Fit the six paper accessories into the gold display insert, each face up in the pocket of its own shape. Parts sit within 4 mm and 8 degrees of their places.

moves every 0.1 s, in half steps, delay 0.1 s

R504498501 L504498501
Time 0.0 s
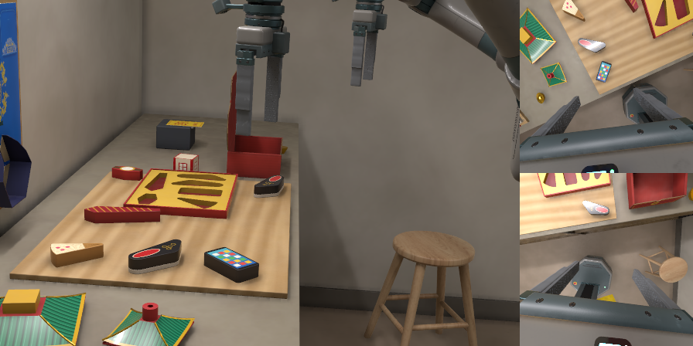C516 R568562687500600500535500594128e619507754 L503566555500600500535500594128e571484505

B503499496
B511498486
R501500503 B522496472
B532493458
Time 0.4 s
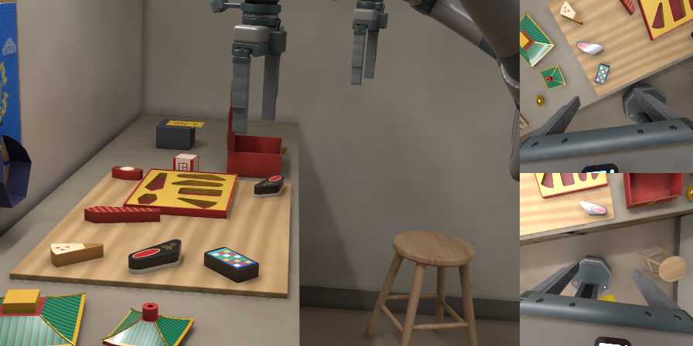C516 R568561693500600501539500592128e621507758 L498566563500600501539500592128e563484511

B541490447
B548488438
B553487433
B554487430
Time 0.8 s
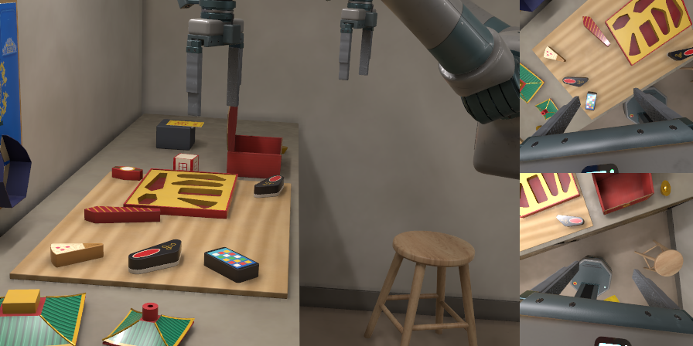C516 R567562722500600500554500584128e631507777 L476566606500600500554500584128e532484543

B553487431
B549488434
B544489441
B537491451
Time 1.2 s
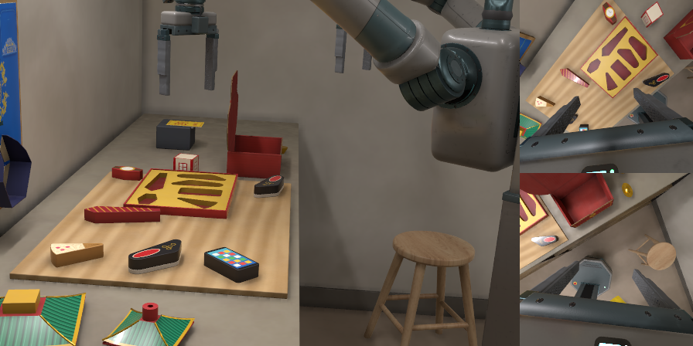C516 R572562753500600500569500573128e645507794 L461566656500600500569500573128e504484583

B528494464
B517497478
hold
hold
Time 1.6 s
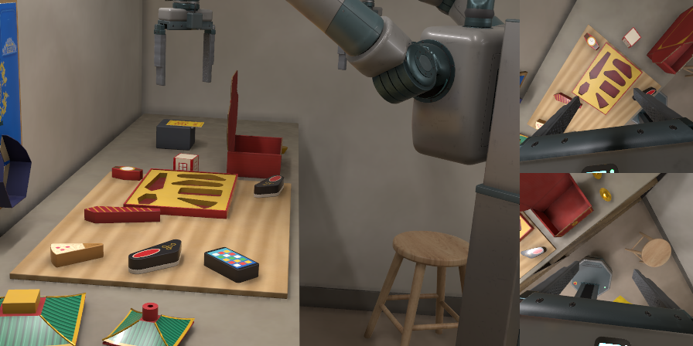C516 R576562765500600500574500568128e652507800 L458566677500600499574500568128e496484600

L502496494
hold
hold
hold
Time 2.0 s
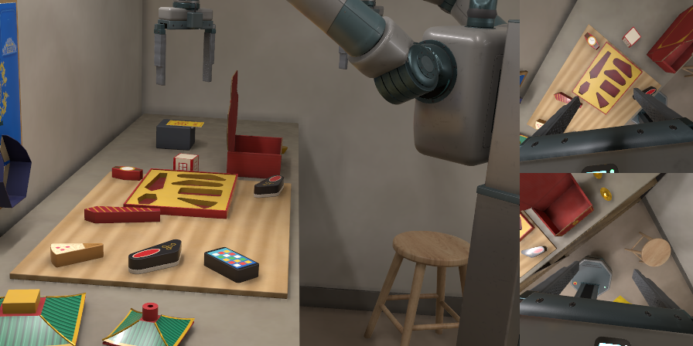C516 R576561764500600500574500568128e651507800 L458566675500600500574500568128e496484600

hold
hold
hold
hold
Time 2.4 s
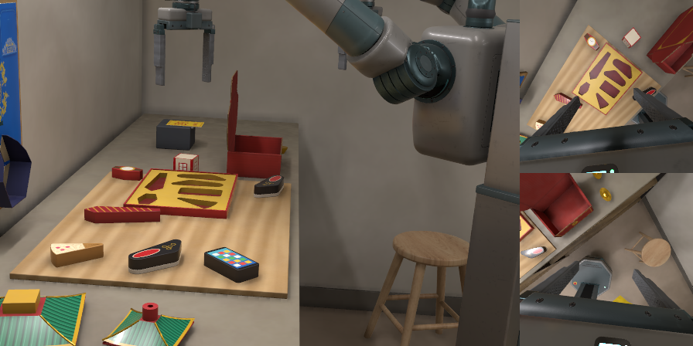C516 R576561764500600500574500568128e651507800 L458566675500600500574500568128e496484600

hold
L506504489500500500460
L510510474500500500460
L519522447500500500460
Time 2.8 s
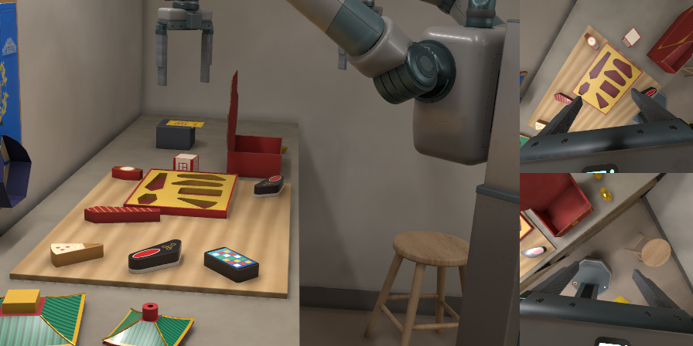C516 R576562764500600500574500568128e651507800 L459567674500600500574500568087e496485598

L525530426500500500488
L531542403
L534548391
L537554384
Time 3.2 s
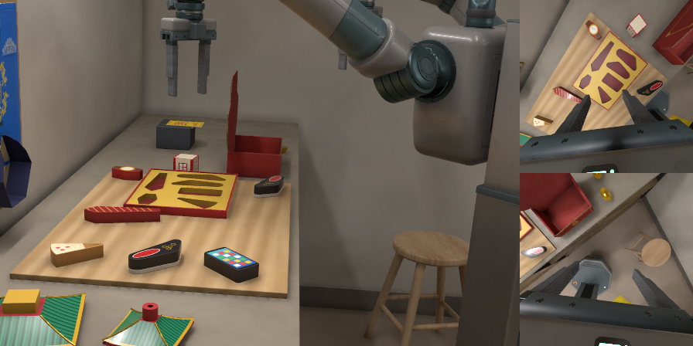C516 R576562764500600500574500568128e651507800 L463573660500600500574500568075e497490583

L537554382500502500500
L536550392
L533544403e516596402
L529538415e516594417
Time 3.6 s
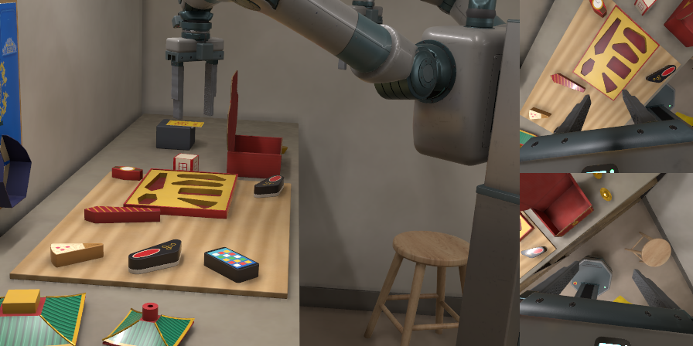C516 R576561764500600500574500568128e651507800 L468582641500600501574499567075e501505562

L527536421e526562433
L526534424e540512446
L527534422e558462457
L529538408e570444457
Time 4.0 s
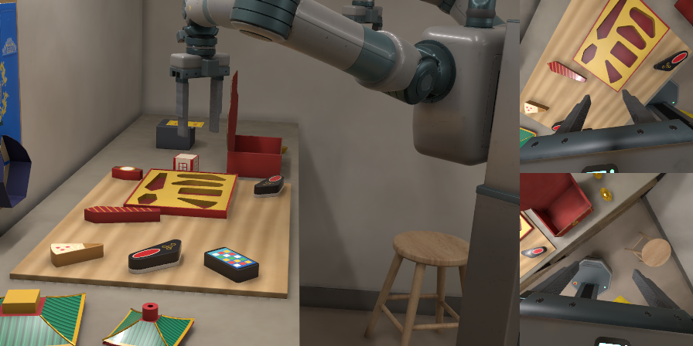C516 R576562764500600500574500568128e652507800 L472589629500600501574499567075e507511551

L534544393497502501500
L537550384
L538554380
L539554378
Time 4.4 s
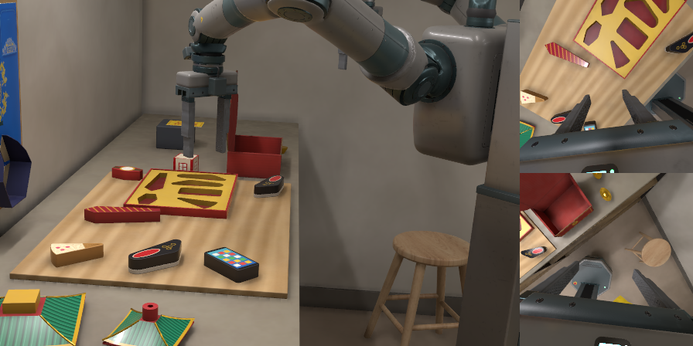C516 R576561764500600500574500568128e651507800 L478597611500600501575500566075e522503542

L539554378
L540554379
L540554380
L538554380
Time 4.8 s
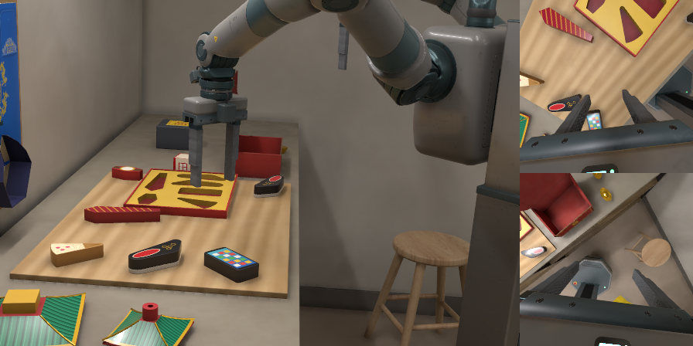C516 R576562764500600500574500568128e651507800 L484607590500600501575500566075e535498536

L538554380
L538554380498502499500
L537554382
L534546393
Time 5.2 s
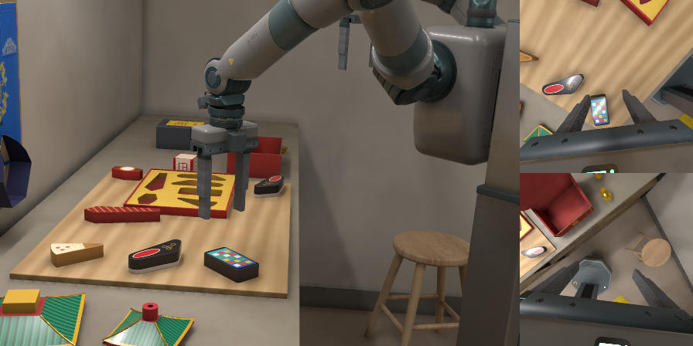C516 R576562764500600500574500568128e651507800 L490616570500600501575500566075e545497532

L529538408
L523530434
L516524457
L510516476
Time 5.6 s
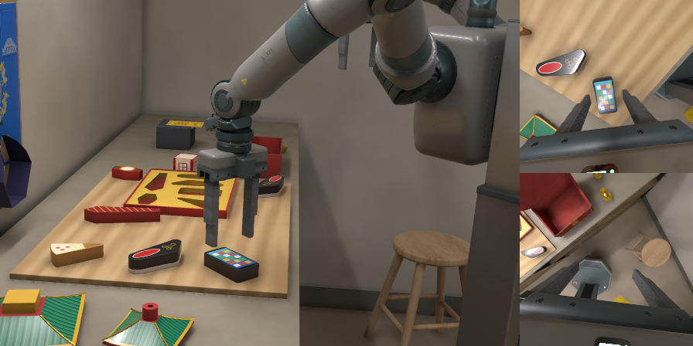C516 R576561764500600500574500568128e651507800 L493623557500600500575500566075e550498529

hold
hold
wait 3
L504496501
L504494501
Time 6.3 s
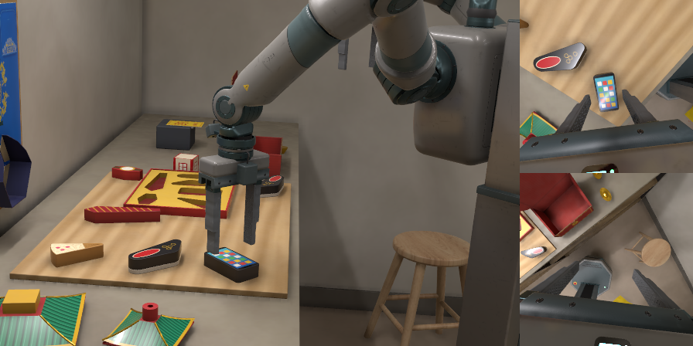C516 R576562764500600500574500568128e651507800 L494624556500600500575500566075e550499529

hold
hold
hold
L504510501e497512495
L504522501500498500500
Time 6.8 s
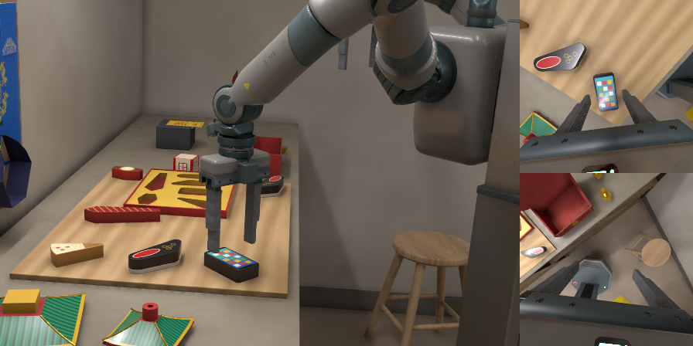C516 R576562764500600500574500568128e651507800 L494623556500600500575500566075e550499529

L504536501
L503538499
L503532499
L503522499
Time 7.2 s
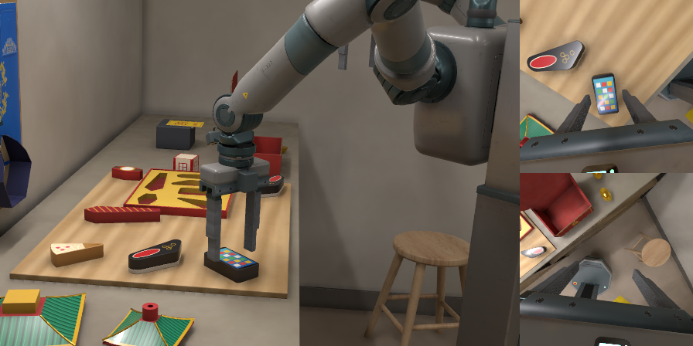C516 R576562764500600500574500568128e651507800 L494629556500600500575500566075e547502529

hold
hold
hold
hold
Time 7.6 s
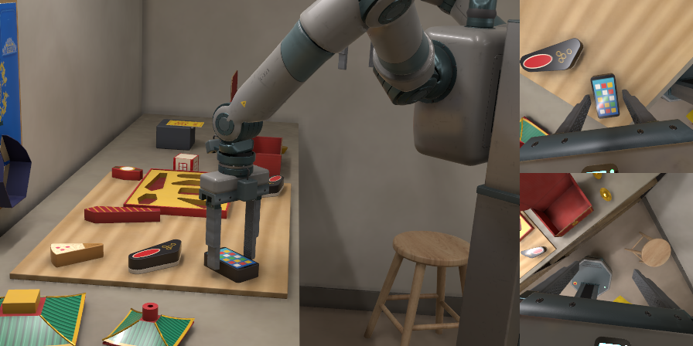C516 R576562764500600500574500568128e651507800 L494631556500600500575500566075e546503529

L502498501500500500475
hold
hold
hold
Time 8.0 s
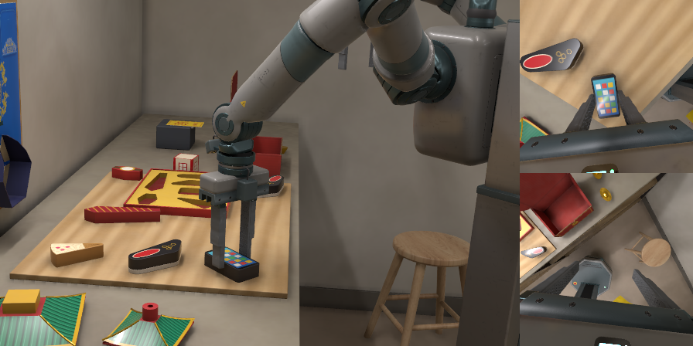C516 R576562764500600500574500568128e651507800 L494631556500600500575500566053e546503529

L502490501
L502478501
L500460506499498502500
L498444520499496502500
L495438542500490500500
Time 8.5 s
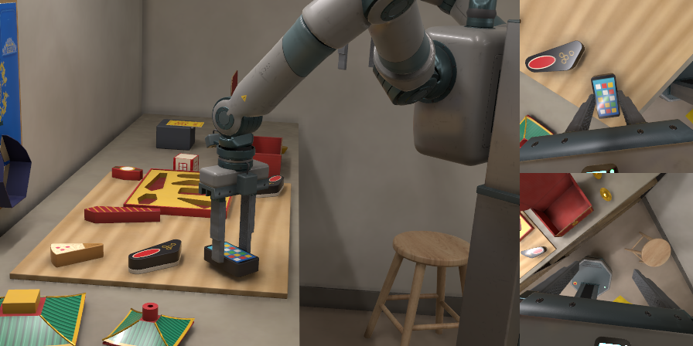C516 R576562764500600500574500568128e651507800 L494626557500600499574500567053e549500529

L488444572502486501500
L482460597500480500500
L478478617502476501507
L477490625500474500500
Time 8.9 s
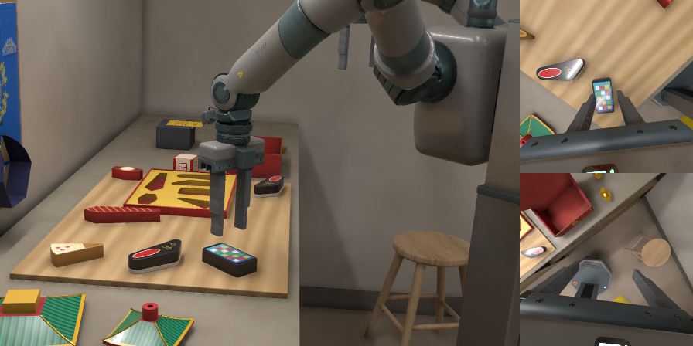C516 R576562764500600500574500568128e651507800 L491619571500600499567501574051e543497533

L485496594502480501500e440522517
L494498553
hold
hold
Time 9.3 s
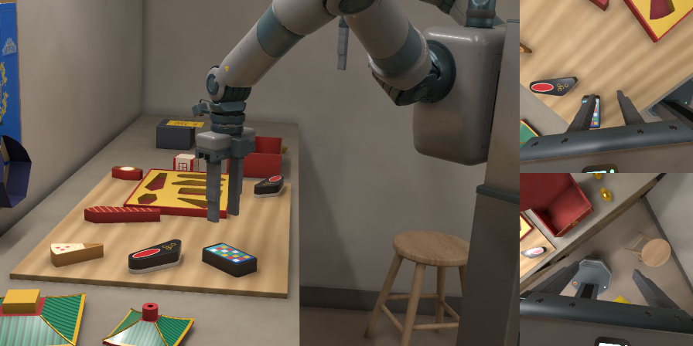C516 R576562764500600500574500568128e651507800 L489619583500600500560501580051e536500535

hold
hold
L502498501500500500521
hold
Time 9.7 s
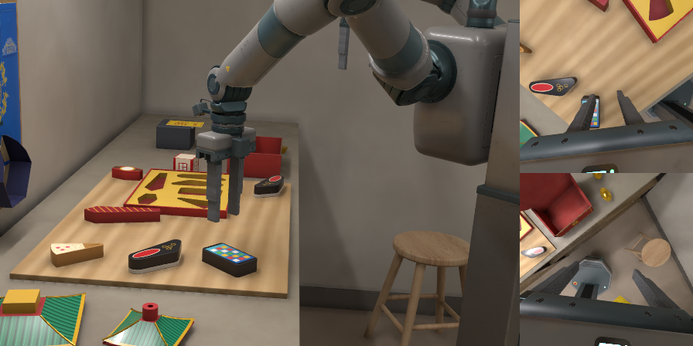C516 R576562764500600500574500568128e651507800 L489619583500600500560500580051e536500535

hold
hold
hold
hold
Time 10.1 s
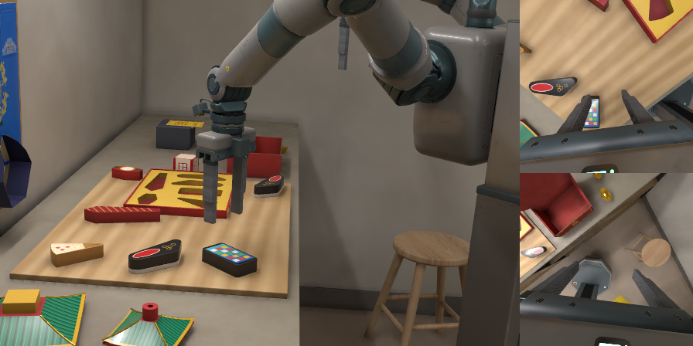C516 R576562764500600500574500568128e651507800 L489619583500600500560500580072e536500535

hold
hold
L505502491500502500504
L506508481500504500500
L509512465500506500500
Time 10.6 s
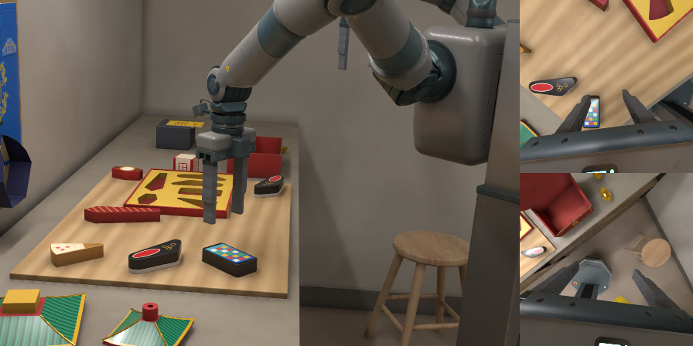C516 R576562764500600500574500568128e651507800 L489619582500600500561500579076e537500535

L512514449500510500500
L514516435500512500500
L517516428500514500500
L517518428500514500500
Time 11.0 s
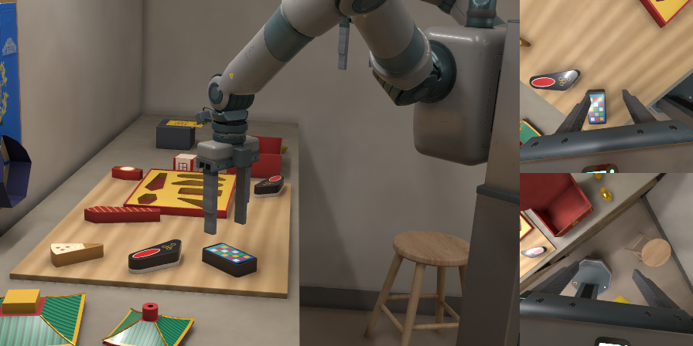C516 R576562764500600500574500568128e651507800 L491622573500600500566500575076e541499533

L515518431500512500500
L513520445500510500500
L510520461497508501500
L507528479
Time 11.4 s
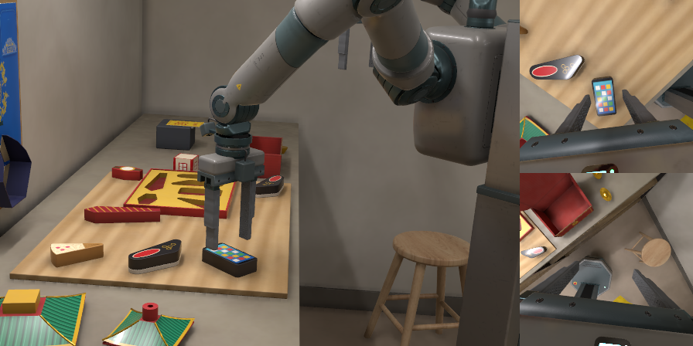C516 R576561764500600500574500568128e651507800 L493626563500600501571500571076e545499531

L505532491
L503530499500500500500
L503522499
L503510499
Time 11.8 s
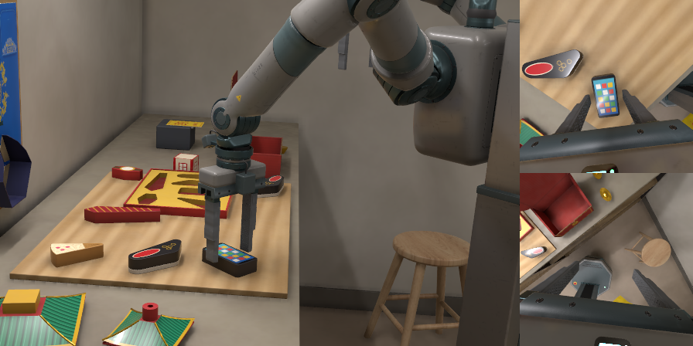C516 R576562764500600500574500568128e651507800 L493631562500600500571500570076e542501531

hold
hold
L502498501
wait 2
L502498501500500500475
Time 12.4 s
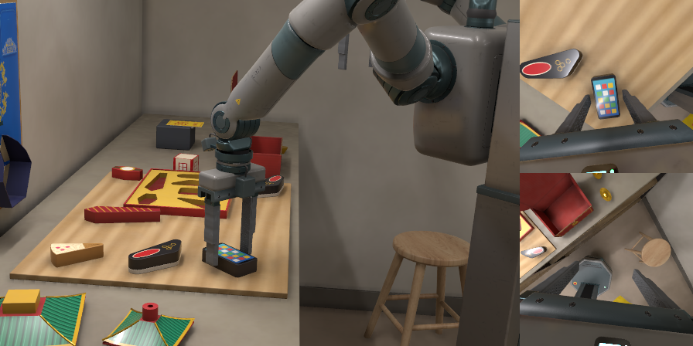C516 R576562764500600500574500568128e651507800 L493632562500600500571500570076e542502531

hold
hold
hold
L503490499
L503478499
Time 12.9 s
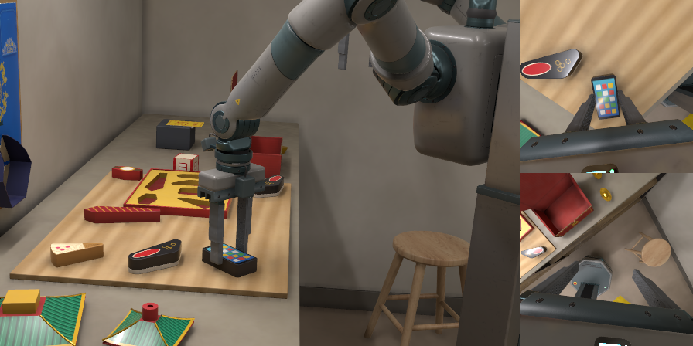C516 R576562764500600500574500568128e651507800 L493632562500600500571500570053e542502531

L502460507500498500500
L499442523500496500500e521480500
L494438546500490500500
L487444575500484500500
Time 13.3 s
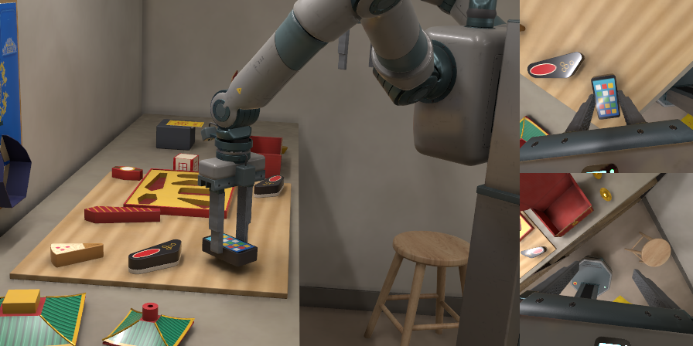C516 R576561764500600500574500568128e651507800 L492624565500600500570500572053e545498531

L481462601500480500500
L476480622500476500500
L474492635502474501500
L474498636502472501500
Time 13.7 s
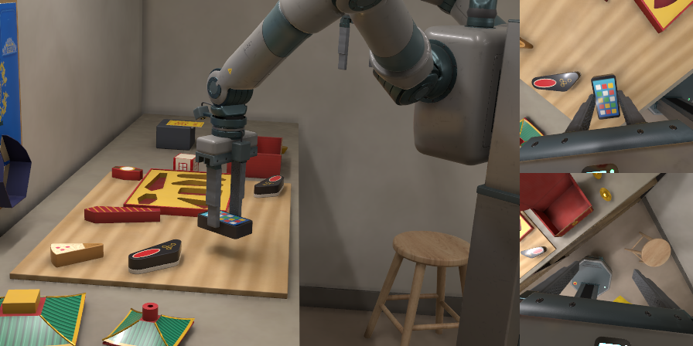C516 R576562764500600500574500568128e651507800 L488619584500600499560500580053e535499536

L476498637502472501500
L475498639502472501500e400580531
L475498639502470501500
L473498638502470501500
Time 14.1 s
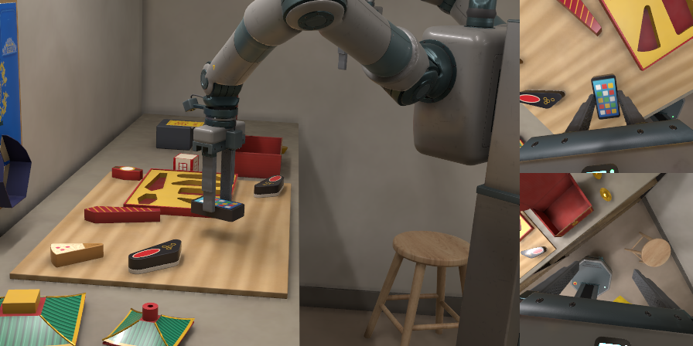C516 R576562764500600500574500568128e651507800 L483619607500600500546500589053e518511541

L473498638502470501500
L473498638500472500500
L474498636500472500500
L474498635502472501500e408704591
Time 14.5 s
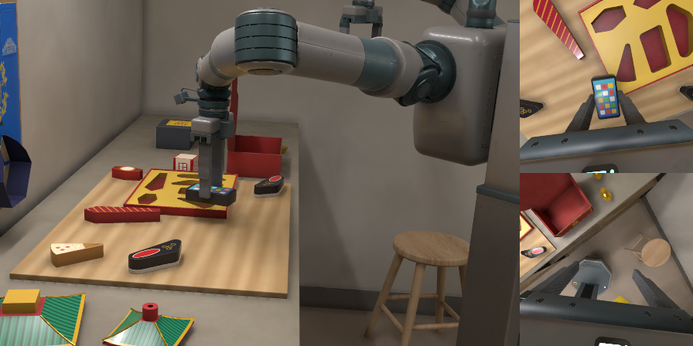C516 R576562764500600500574500568128e651507800 L478619630501600499531500595053e501536550

L475498633501472503500
R504498499 L474496636501472503500
L477498631499474502500
L480500615499478502500
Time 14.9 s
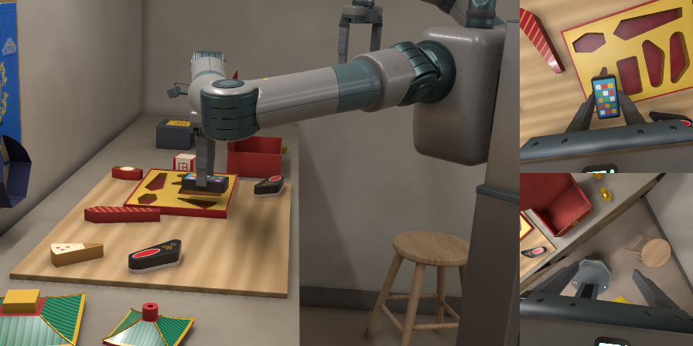C516 R576561764500600500574500568128e651507800 L474619652501600500514500599053e488566570

L486504590499482502500e466556602
L491510562499488502500e477522566
L495512536
L499510516502496501500
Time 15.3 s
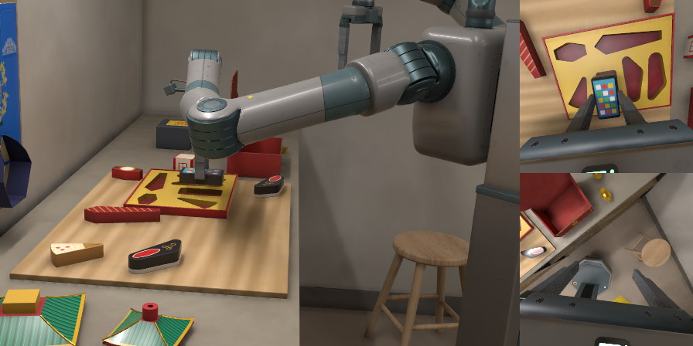C516 R576561764500600500574500568128e651507800 L471621665500600499506501600053e483573583

L500504506502498501500
hold
hold
hold
L503512499
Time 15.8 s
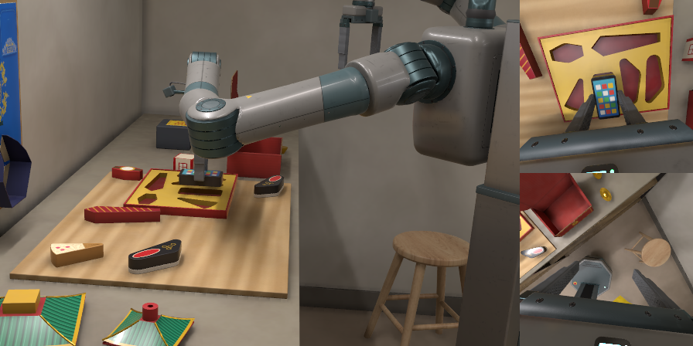C516 R576561764500600500574500568128e651507800 L471622666500600500505500600053e483573584

L501528496
L501536496
L501534496
L503526499
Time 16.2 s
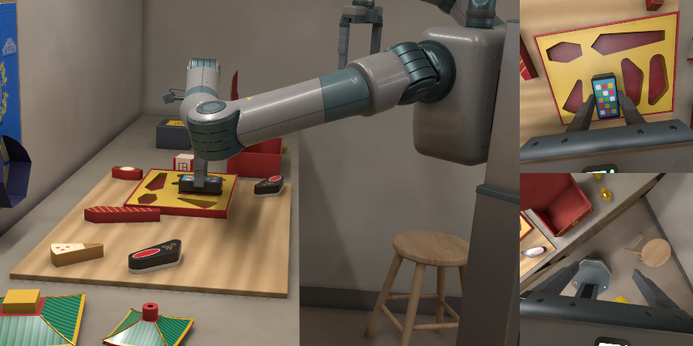C516 R576561764500600500574500568128e651507800 L471627665500600500505500600053e484575583

L503522499
L503516499
L502510501
hold
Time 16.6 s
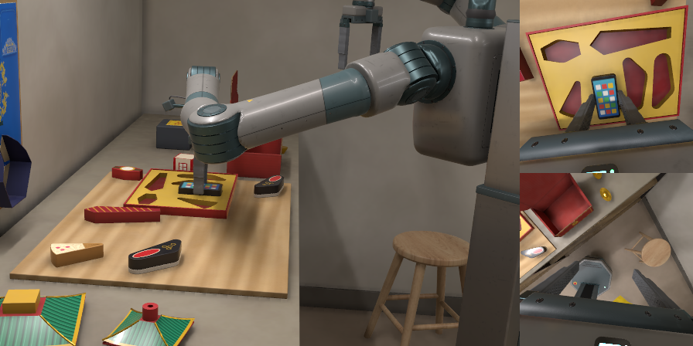C516 R576561764500600500574500568128e651507800 L471631665500600500505500600053e485576582

hold
hold
L502498501500500500506
hold
hold
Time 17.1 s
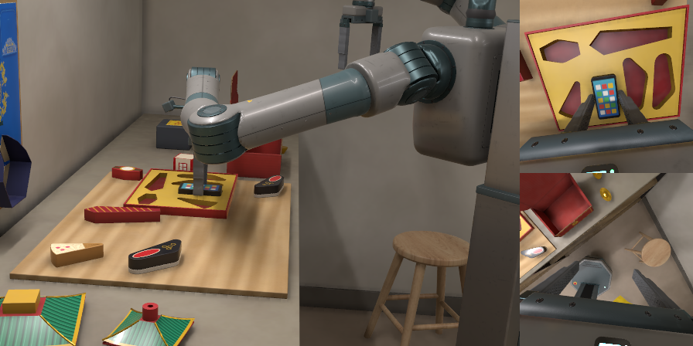C516 R576561764500600500574500568128e651507800 L471631665500600500505500600059e485576582

hold
L503488499
L503470499
L501452492
L493438481500498500500
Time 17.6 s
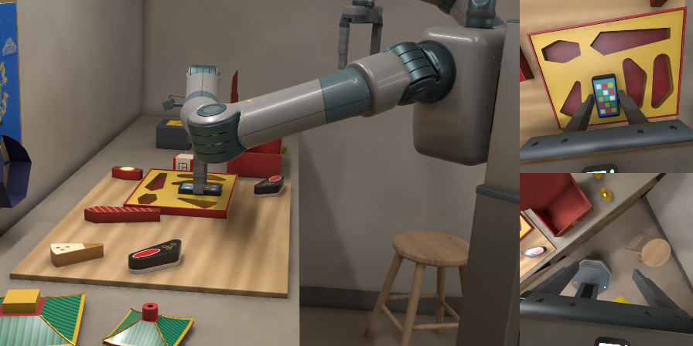C516 R576561764500600500574500568128e651507800 L471627665500600500505500600059e484575582

L482442457500494500505
L469460432500490500500
L458480407500488500500
L449492389500486500500
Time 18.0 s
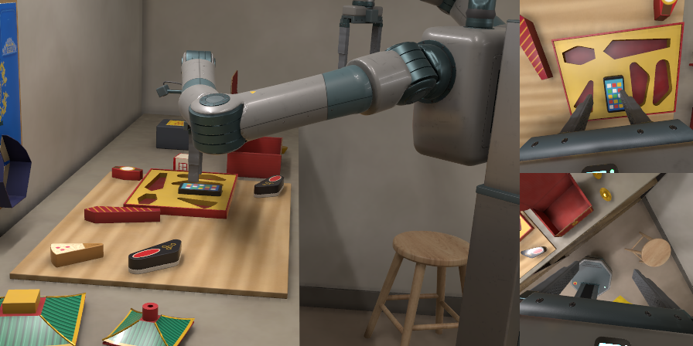C516 R576562764500600500574500568128e651507800 L466620656500600500500500600064e486567574

L444496378499484502500
L443496375499482502500
L441496374499482502500
L443496375500482500500
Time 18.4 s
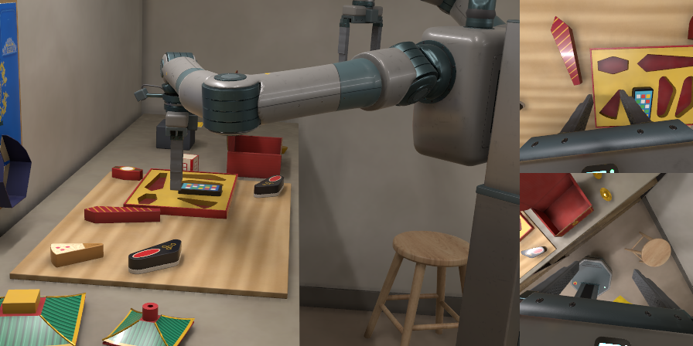C516 R576561764500600500574500568128e652507800 L456620635500600500491500600064e493553558

L441496374500482500500
L441496374500482500500
L441496374499482502500
L441498374499484502500
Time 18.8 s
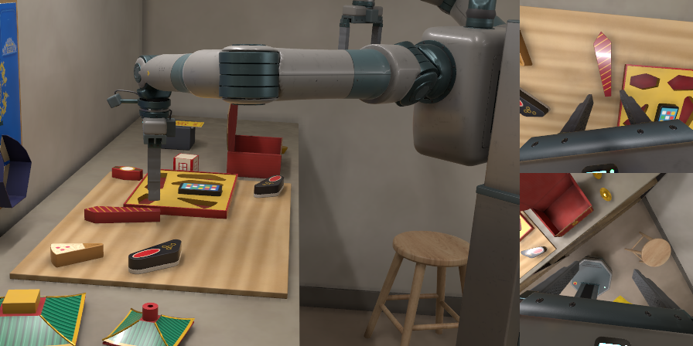C516 R576561764500600500574500568128e652507800 L446620614501600500481500598064e500539550

L441496374499484502500
L443498375497484501500
L443496375497482501500
L443496375499482502500
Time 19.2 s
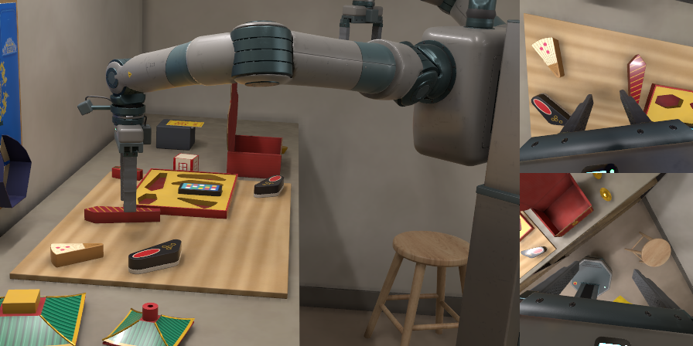C516 R576561764500600500574500568128e652507800 L436620593500600500471500596064e504532547

L442496373499482502500
L441496374499484502500
L445500382497484501500
L455506398498486499500
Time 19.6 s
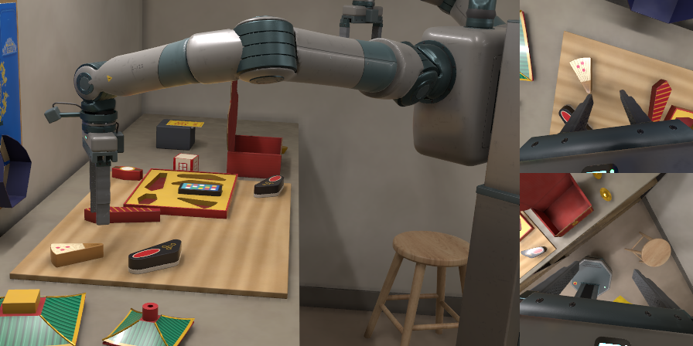C516 R576561764500600500574500568128e652507800 L426620572500600501462500592064e505532546

L466514422498488499500
L477518447
L487516469499496502500
L497510484
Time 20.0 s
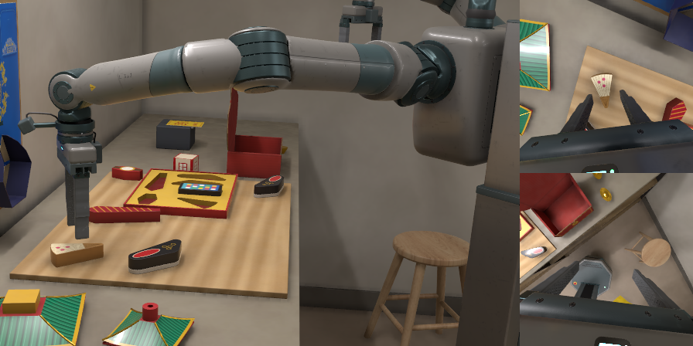C516 R576561764500600500574500568128e652507800 L420623561501600500457500590064e502536548

hold
hold
hold
L504502501498502499500
L504508501498504499500
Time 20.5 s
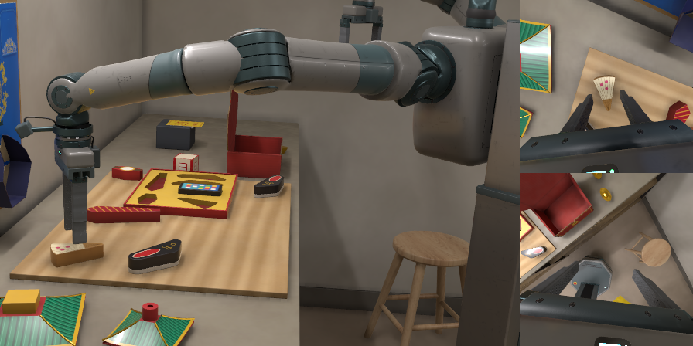C516 R576561764500600500574500568128e652507800 L420624561500600500457500590064e502536548

L504514501
L503518499499504502500
L503526499
L503534499
